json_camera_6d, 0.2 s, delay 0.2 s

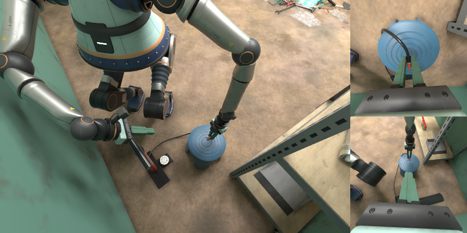R -91 56 613, 69 10 72, 35 83 -44, 0. L 207 112 937, -12 55 83, 55 73 -41, 13. Camera 1117, -3 -46 -89
{"right": {"position": [-0.091, 0.056, 0.613], "rotation": [0.636, -0.557, -0.534, 0.349, 0.825, -0.444], "gripper": 0.000}, "left": {"position": [0.207, 0.112, 0.937], "rotation": [0.826, -0.409, 0.388, 0.552, 0.727, -0.408], "gripper": 0.013}}

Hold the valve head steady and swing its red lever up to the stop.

{"right": {"position": [-0.091, 0.056, 0.613], "rotation": [0.637, -0.557, -0.534, 0.349, 0.825, -0.444], "gripper": 0.000}, "left": {"position": [0.165, 0.086, 0.857], "rotation": [0.839, -0.328, 0.434, 0.508, 0.759, -0.407], "gripper": 0.000}}
